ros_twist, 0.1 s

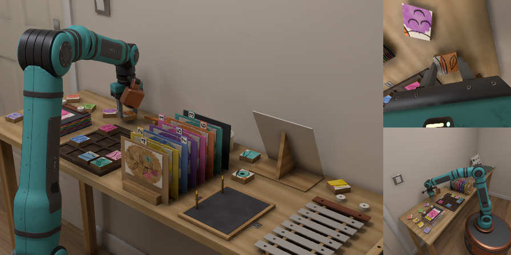R 726 176 36, 0 0 -100, 89 -46 0, 49. Camera -798 -1003 817, 79 47 -40, 51 -86 0

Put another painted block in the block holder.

twist: {linear: {x: -0.144, y: 0.010, z: 0.047}, angular: {x: 0.00, y: 0.00, z: 1.30}}
gripper: {position: 0.039}
